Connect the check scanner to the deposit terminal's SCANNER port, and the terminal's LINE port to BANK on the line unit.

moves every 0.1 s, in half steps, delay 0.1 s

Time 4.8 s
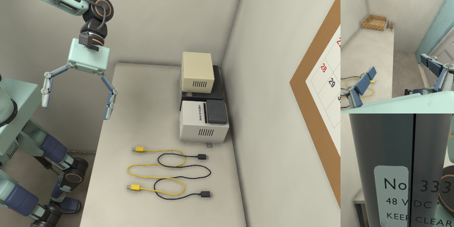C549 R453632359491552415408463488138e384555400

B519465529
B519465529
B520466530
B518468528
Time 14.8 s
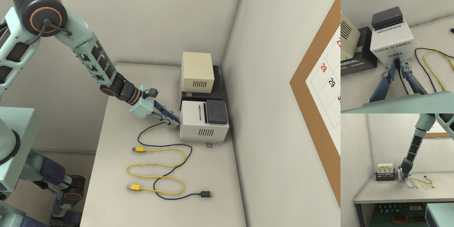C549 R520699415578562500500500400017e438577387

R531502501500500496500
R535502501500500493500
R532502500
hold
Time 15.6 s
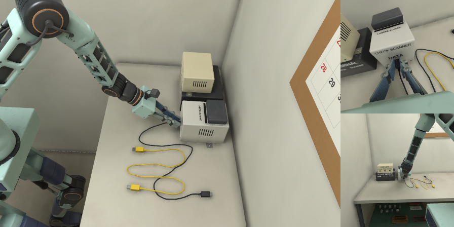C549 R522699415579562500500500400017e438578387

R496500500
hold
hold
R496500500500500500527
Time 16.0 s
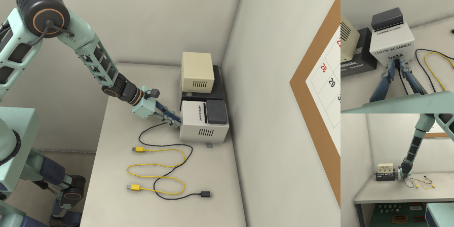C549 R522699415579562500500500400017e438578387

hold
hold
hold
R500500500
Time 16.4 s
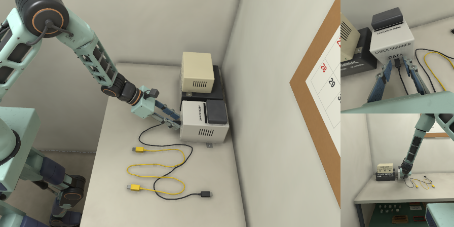C549 R521699415579561500500500400044e438578387

hold
R490488499
R474468499
R460452486500502500500
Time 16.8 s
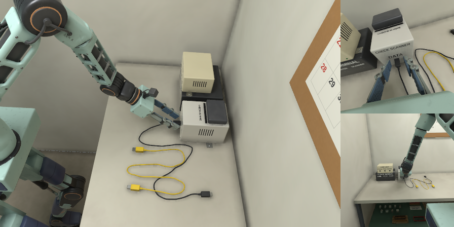C549 R519697414579562500500500400044e437577386

R450448462500506500500
R458462434501510502500
R476486414499510503500
R497504403498510501500
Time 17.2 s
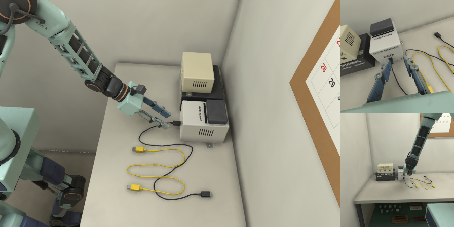C549 R510688405578562497496501400044e426567381

R512510396500510500500
R521510400500510500500
R527510399500510500500
R532510403500510500500
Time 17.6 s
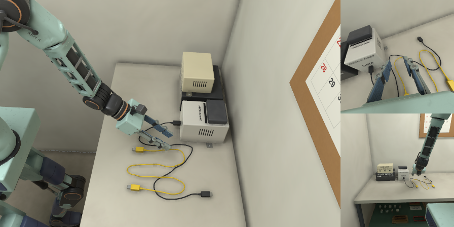C549 R513690382578562491488500401044e427566373

R536508406500510500500
R539510406500510500500
R541516407500510500500
R544518420500508500500
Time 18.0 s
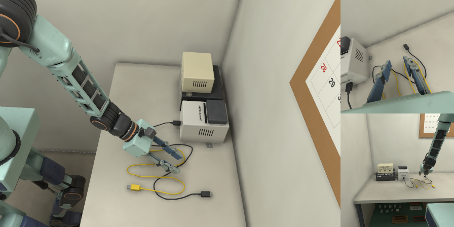C549 R521692362577562486481500402044e431569364

R542520437500508500500
R533518461500506500500
R522514483
R513510495499502498500
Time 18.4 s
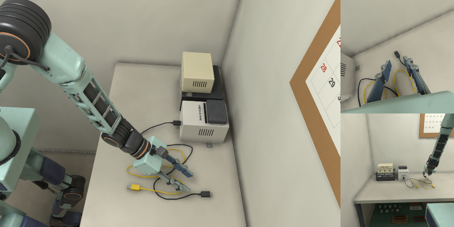C549 R530696350576563482477500403044e438573358

R506506499
R504502500
R502500499500500500500
R500500500
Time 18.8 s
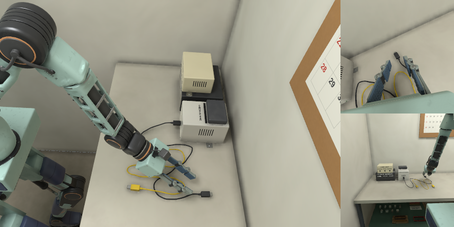C549 R531697349576562481476500403044e440575358

hold
hold
R519514496
R537528493
R549538488
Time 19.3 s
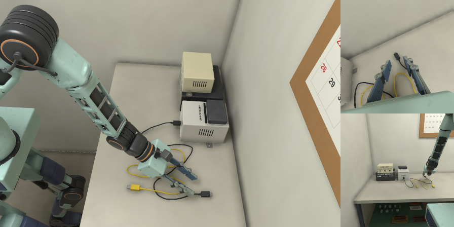C549 R534699349576562481476500403044e441576358

R550538487
R541530491
R528522493e522524501
R516512496
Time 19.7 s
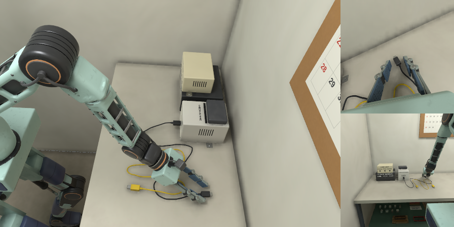C549 R543707346576562481476500403044e449585356

R509506499
R504506500
hold
hold
R502506499501498502490
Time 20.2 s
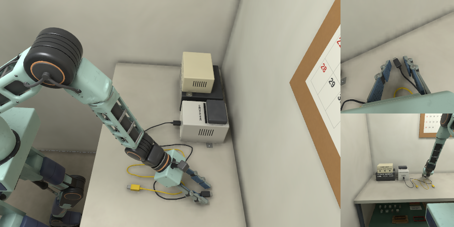C549 R545707346576562481476499403044e451587357

R503506501501498502490
R501506502503500501460
R499506503502500499466
hold
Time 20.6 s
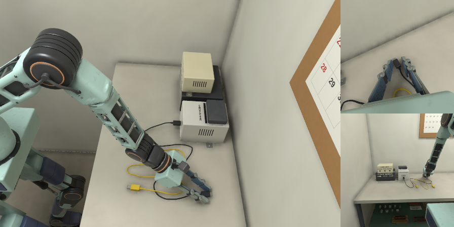C549 R545707345576562481476500403028e451587356

hold
R499506503501500502500
hold
R499500505
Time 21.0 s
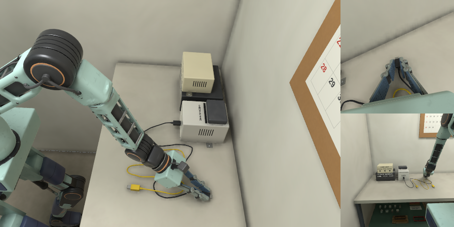C549 R545707345576562481476500403017e451587356

R498472508e479478491
R492438514501498502500e459454493
R477418529500496500500e443438514
R463420551500494500500
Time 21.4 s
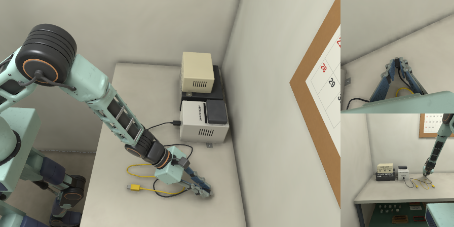C549 R545701347576562482477500403017e447582355

R453434566500494500500
R448446574500496500500
R445456577500496500500
R443462581498494501500
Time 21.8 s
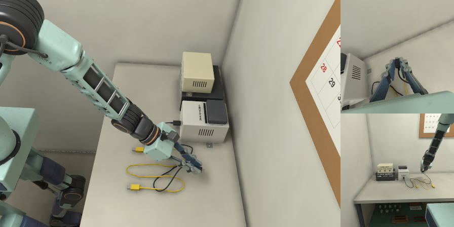C549 R535686361577562485481500402017e433570363

R442468584498494501500
R443474586500494500500
R446482591500494500500
R449488592500494500500
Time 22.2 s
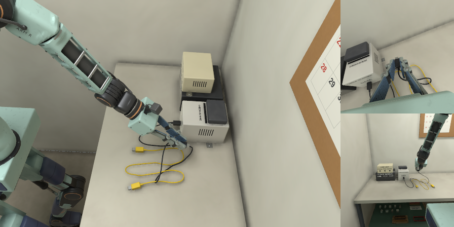C549 R522679379578562488485500401017e421563371

R452496597e473494541
R458502596501496502500e484500541
R464512599500494500500e501508541
R469524599500494500500
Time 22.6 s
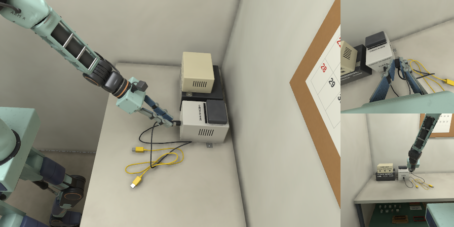C549 R511677400578562491489500401017e415561379

R475534597500494500500
R479540597500492500500
R487548595501492502500
R494552594501494502500
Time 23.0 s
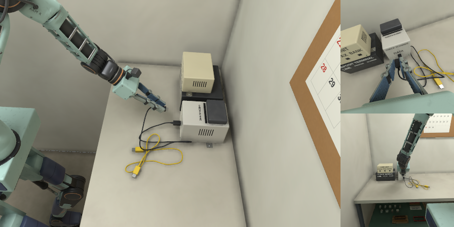C549 R505684421578562494493500400017e420567390

R504552595502494499500
R514548589502494499500
R533540569502494499500
R547528549502494499500
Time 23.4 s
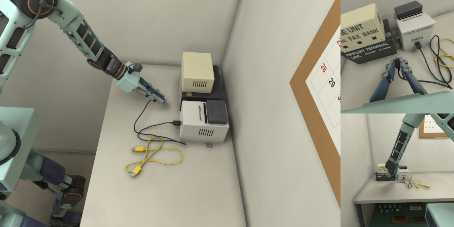C549 R505695442578562498497500400017e428578402

R544514525
R531502505
R517498497
R510498497
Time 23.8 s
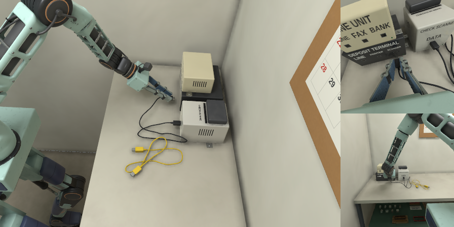C549 R514699449578562500499500400017e433584406

hold
R503500501
hold
hold
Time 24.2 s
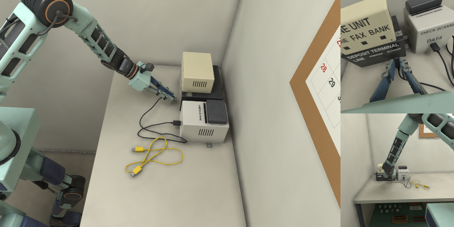C549 R515699448578562500500501400017e434584406

hold
R508498502498500501500
R518498503
R520500502498502501500
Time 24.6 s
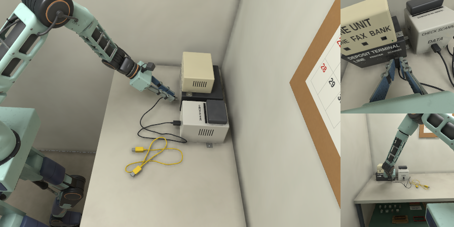C549 R516699449578562500500500400017e434584406

R517500502
R514500501
R518500499
R525502499501500497500
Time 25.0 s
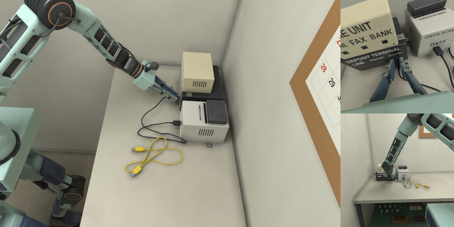C549 R519699449578563499499499400017e435586406

R528502500500500496500
R533502502500500493500
R539502500
R537502500501498495500
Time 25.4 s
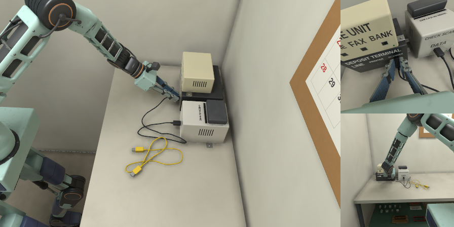C549 R521699449579561498498499400017e436587406

R531502501
R522502501501500497500
R513502502
R505500501502500499500
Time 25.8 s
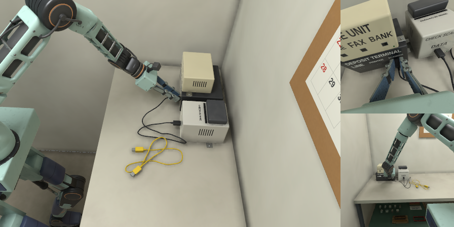C549 R521699449578562498499499400017e436587406

R500500500500500500500
R500500500500500500500
hold
hold
R498500501500500500524
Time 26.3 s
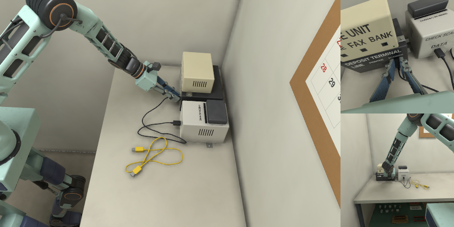C549 R521699449578562499499499400017e436586406

hold
hold
R500500500
hold
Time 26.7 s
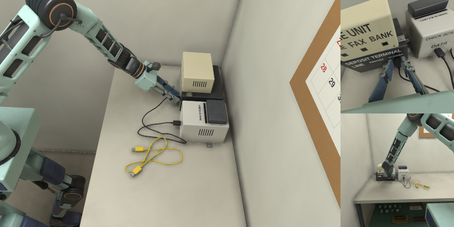C549 R521699449578562499499499400036e435586406

hold
R492488498
R474468494501502502500
R465456490504510507500
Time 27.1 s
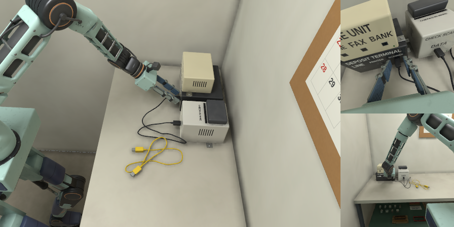C549 R520698449578562499499499400041e435585406

R468462481509522511500
R476474474512530516500
R479480468513532518500
R481482463512534516500
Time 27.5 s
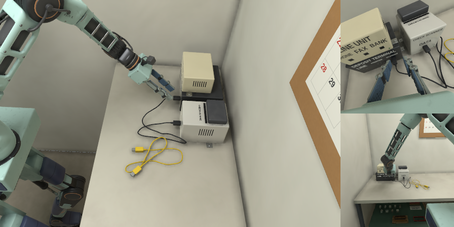C549 R514690445573568492485505401041e430578401

R484488461511534515500
R486490460511536515500
R489490456509536516500
R489494456508536514500
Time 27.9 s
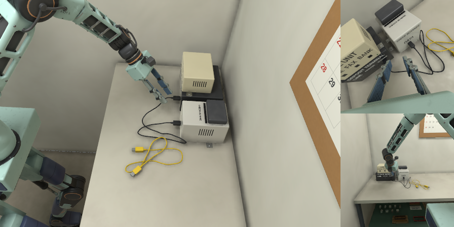C549 R510687436561577482460510409041e429575396

R490496455505538513500
R491498457504536511500
R493498456504536511500
R493496456503538510500
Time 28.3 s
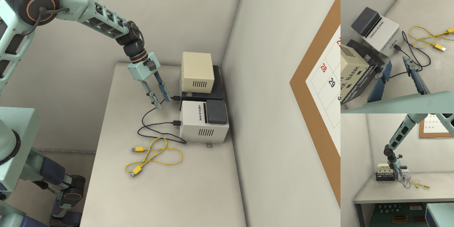C549 R508686427546584471436509424041e431575392

R493498456501538509500
R491498457501538509500
R492500454501538509500
R492500454498538508500
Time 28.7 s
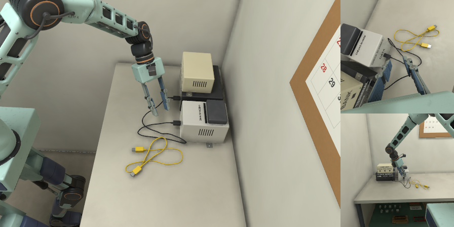C549 R506686417530587462416505445041e434576390

R493502456497538506500
R493502456494540506500
R491502457494538506500
R491504457494538506500
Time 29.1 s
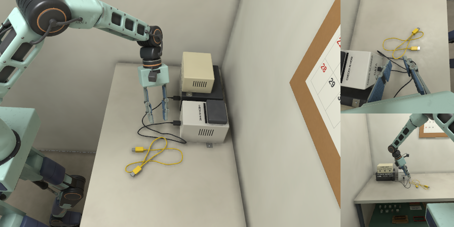C549 R504686407513588454404500472041e439579389

R490506455491538505500
R493508456489536504500
R494510457489536504500
R492512458488538502500
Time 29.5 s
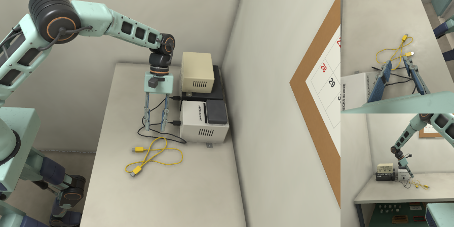C549 R502687398496585448400495500041e443584389

R492516458486538503500
R491518459486536503500
R491520459485534502500
R487520461482534501500
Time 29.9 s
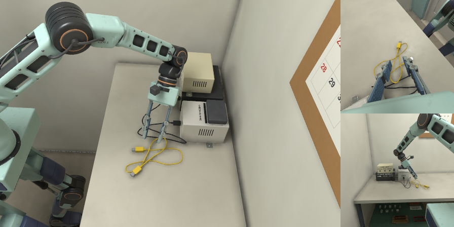C549 R501690389478580444404494528041e450592390

R486522464480534502500
R489522469483530503500
R492518477488522502500
R492512486491512501500
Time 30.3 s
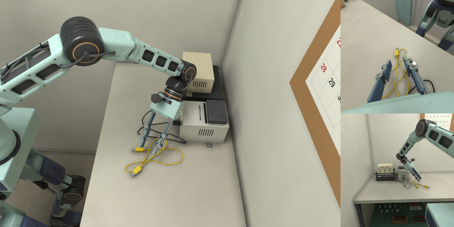C549 R498695381463572441414498552041e455601390

R495508491
R498504497
R499502498500500500500
hold
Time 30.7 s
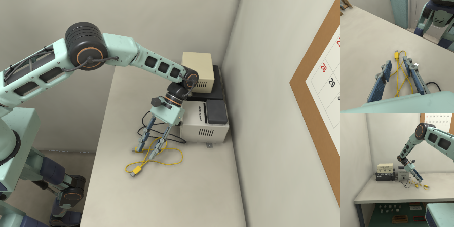C549 R497697379459569441417500556041e457603390

hold
hold
R497512483508504509493
R495526466514508520500
R488536459518510524500
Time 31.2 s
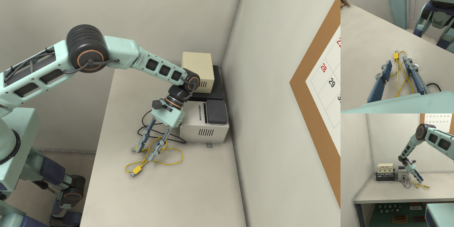C549 R496699376455569444419494558039e458604389

R481536463518508524500
R480528472512506514500
R484524479
R490514490500500500500
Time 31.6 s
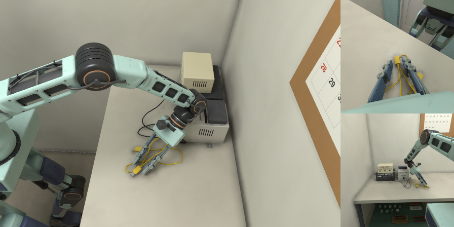C549 R493706369443568454424477561034e463610380

R493508495
hold
R495506496
hold
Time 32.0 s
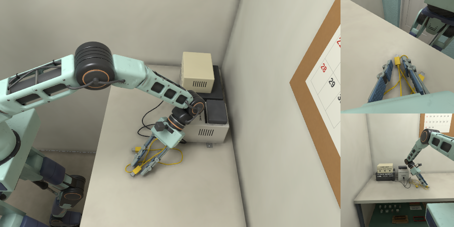C549 R492707368444568453423478560034e463610380

hold
R495506496501500502466
hold
hold
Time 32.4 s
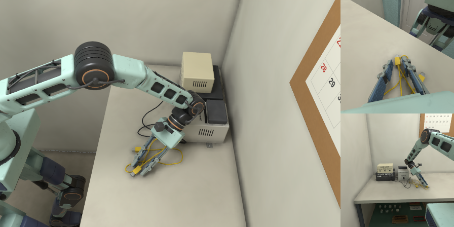C549 R492707368444568453423478560029e463609380

hold
hold
hold
R498496501
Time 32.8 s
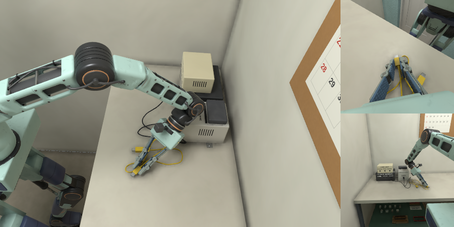C549 R492707368443568453423478560017e463609379

R499468503503496498500
R501438506507490496500e477444488
R502422515515482494500
R504424523519474494500
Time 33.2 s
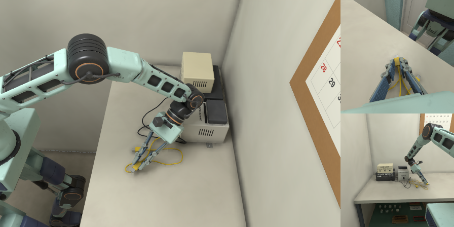C549 R492699369447571453420477555017e460603378

R505428534521470493500
R504432539518468492500
R505434545518468492500
R504438551518468492500
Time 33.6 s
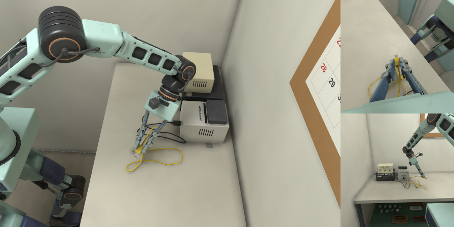C549 R492683376463581454408476531017e449586376

R506442554516468491500
R504446555514466492500
R506454563514466492500
R505464569513466490500
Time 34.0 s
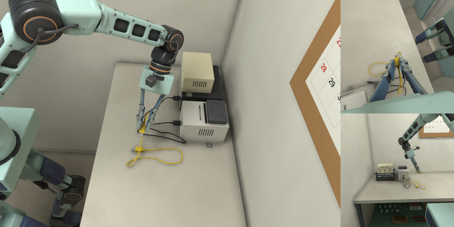C549 R493670389480588457402480503017e439576377

R506476575512464489500
R506486579510464490500
R506498579508464491500
R508508578507464489500
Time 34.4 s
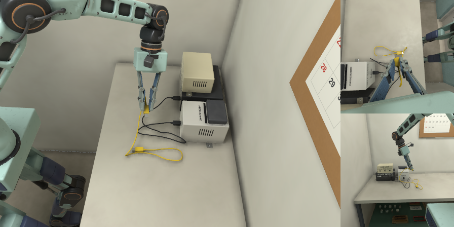C549 R494665405499592461404488476017e432571379

R506514579506464487500
R506520579506464487500
R504526576505464488500
R505530573502464487500
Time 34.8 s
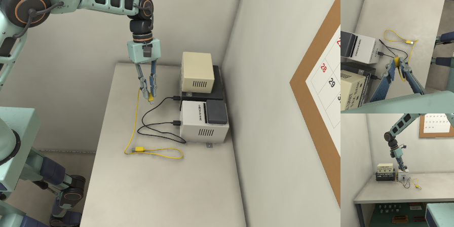C549 R496669422517593467413498450017e430571384

R505534573501462486500
R506536575501462486500
R507536572500464484500
R506538570498464485500
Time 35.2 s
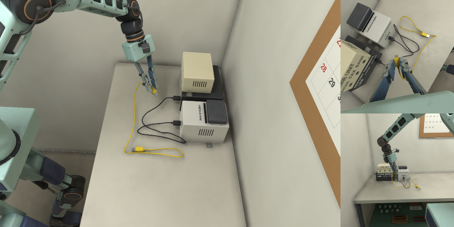C549 R497676438534590474431506428017e430573391

R504540571496464484500
R507540572495464482500
R508540571495466482500
R510538570495466482500
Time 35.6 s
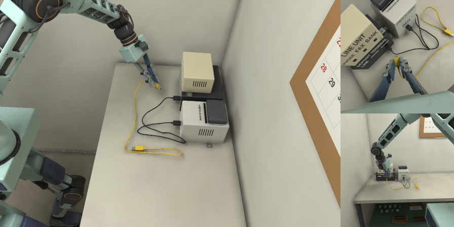C549 R498685454551584482453510412017e430577400

R515538570492466482500
R516538569491466480500
R521538569488468479500
R527536567488468479500
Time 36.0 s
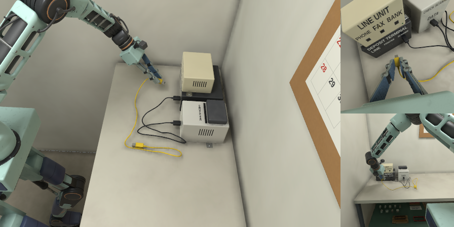C549 R501693469566575491478508403017e430585411

R539530556488470479500
R548524544489474481500
R544512525495484487500
R533504506499494494500e516516500
